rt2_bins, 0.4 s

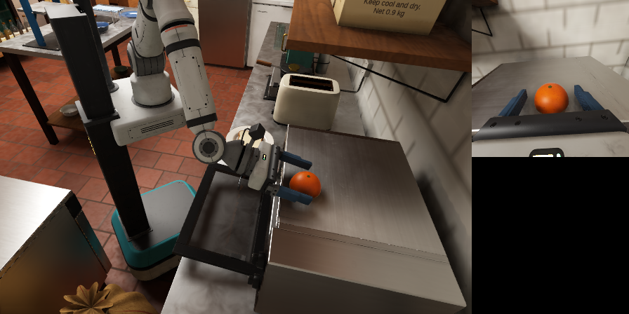R 157 -712 1098, 69 -69 -23, -71 -71 0, 96. Camera -214 -952 1525, 44 60 -67, 83 -55 5

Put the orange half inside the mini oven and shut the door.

0 128 128 128 128 128 128 121
